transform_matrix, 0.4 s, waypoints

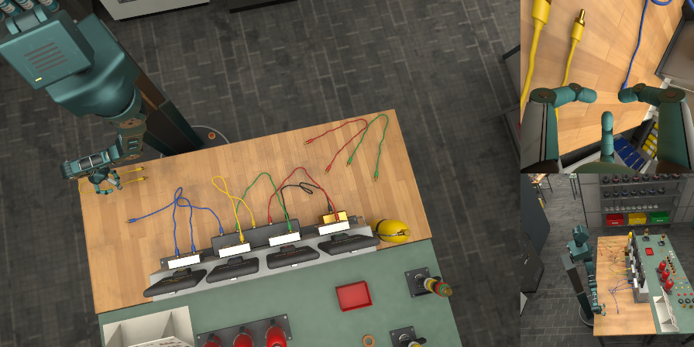R 48 -341 101, 62 0 -79, 69 -48 54, 35, tips 0 -26 136, 22 13 137, -22 13 136. Base. Camera 571 113 1482, -11 9 -99, 62 78 0
matrix: 0.380 0.690 0.616 0.048 0.875 -0.484 0.003 -0.341 0.301 0.538 -0.788 0.101; gripper: 0.035; thumb: 0.000 -0.026 0.136; index: 0.022 0.013 0.137; middle: -0.022 0.013 0.136
base: 0.000 0.000 0.000

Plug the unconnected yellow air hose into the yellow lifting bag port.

matrix: 0.062 0.894 0.444 0.017 0.909 -0.234 0.345 -0.289 0.412 0.382 -0.827 0.071; index: 0.023 0.013 0.136; middle: -0.023 0.013 0.137
